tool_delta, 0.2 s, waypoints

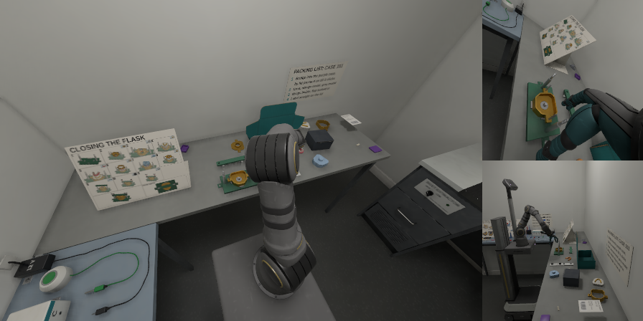R 85 564 464, -2 100 -4, -90 0 44, 81, tips 13 -9 104, 18 85 106, 3 88 106. Base. Camera 705, 0 74 67, 100 0 0

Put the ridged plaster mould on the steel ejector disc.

R500500500500500500500t500500501i500502499m500500500 B511456500
